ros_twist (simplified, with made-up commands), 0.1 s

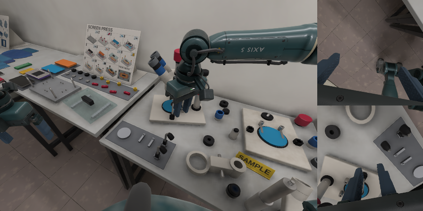R 428 -122 927, 5 2 -100, -44 90 0, 27. L 408 362 887, -1 1 -100, 0 -100 -1, 110. Base. Camera 113 -10 1233, 75 -9 -65, -12 -99 0

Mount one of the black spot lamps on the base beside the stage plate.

right_twist: {linear: {x: -0.053, y: 0.142, z: -0.127}, angular: {x: -0.05, y: -0.03, z: 1.23}}
right_gripper: {position: 0.027}
left_twist: {linear: {x: 0.000, y: 0.000, z: 0.000}, angular: {x: 0.00, y: 0.00, z: 0.00}}
left_gripper: {position: 0.110}
cmd_vel: {linear: {x: 0.000, y: 0.000}, angular: {z: 0.00}}
